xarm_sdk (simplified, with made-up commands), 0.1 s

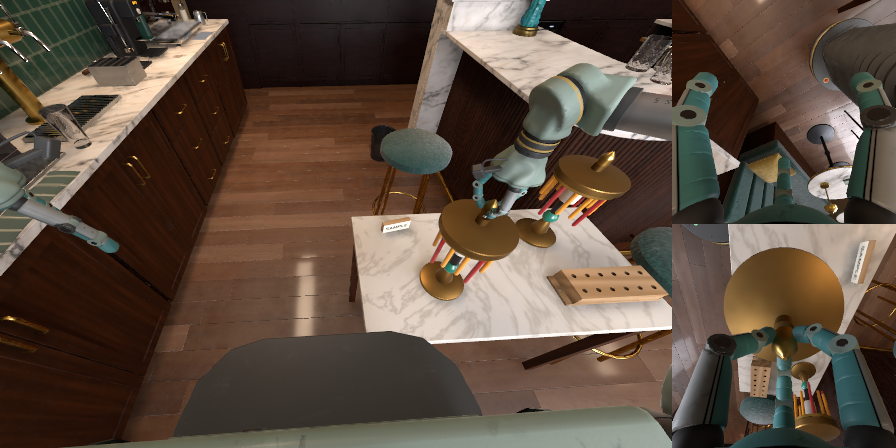R 474 -377 354, 0 0 -100, 93 -36 0, 21, tips 0 -18 146, 17 9 146, -16 9 146. L 334 399 461, 0 0 -100, 0 -100 0, 142, tips 0 82 147, 71 -41 147, -71 -41 147. Base. Camera 102 -4 760, 64 -4 -76, -6 -100 0
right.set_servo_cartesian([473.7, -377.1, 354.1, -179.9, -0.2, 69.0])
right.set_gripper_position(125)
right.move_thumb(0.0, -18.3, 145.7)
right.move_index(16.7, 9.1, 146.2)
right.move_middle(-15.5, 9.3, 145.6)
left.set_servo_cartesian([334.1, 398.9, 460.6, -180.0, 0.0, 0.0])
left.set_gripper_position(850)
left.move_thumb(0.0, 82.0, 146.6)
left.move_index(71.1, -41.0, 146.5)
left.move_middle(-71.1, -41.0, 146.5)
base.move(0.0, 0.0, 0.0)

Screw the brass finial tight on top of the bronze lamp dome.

right.set_servo_cartesian([474.0, -377.1, 348.8, -180.0, -0.2, 69.0])
right.set_gripper_position(37)
right.move_thumb(0.0, -6.7, 140.9)
right.move_index(0.5, -0.8, 137.3)
right.move_middle(-1.8, 2.7, 138.6)
left.set_servo_cartesian([334.2, 399.1, 460.5, -180.0, 0.0, 0.0])
base.move(0.0, -0.1, 0.0)
